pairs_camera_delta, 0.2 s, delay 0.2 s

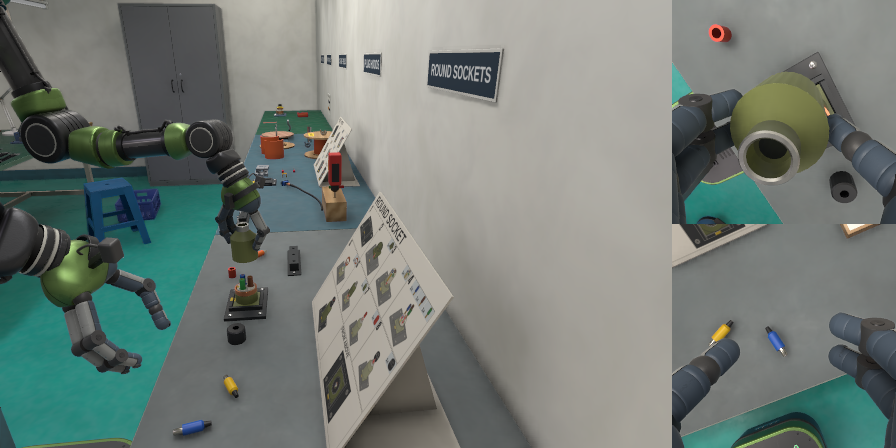R -250 148 546, 57 78 26, -19 43 -88, 58, tips 0 -38 145, 12 37 147, -12 37 147. L -206 36 948, -5 84 54, 87 30 -39, 50, tips 0 33 145, 12 -34 146, -12 -34 146. Base. Camera 531, 0 -93 -37

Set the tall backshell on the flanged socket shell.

R: position x=+0 y=+0 z=+0 grip=+1 thumb thumb_x=+0 thumb_y=+0 thumb_z=+0 index index_x=+0 index_y=+0 index_z=+0 middle middle_x=+0 middle_y=+0 middle_z=+0 | L: position x=+3 y=+33 z=-28 rotation rx=-0.4 ry=+3.3 rz=+1.1 grip=-15 thumb thumb_x=+0 thumb_y=-24 thumb_z=-7 index index_x=+0 index_y=+20 index_z=-4 middle middle_x=+0 middle_y=+20 middle_z=-4 | base forward=+0 left=+0 turn_left=+0.0
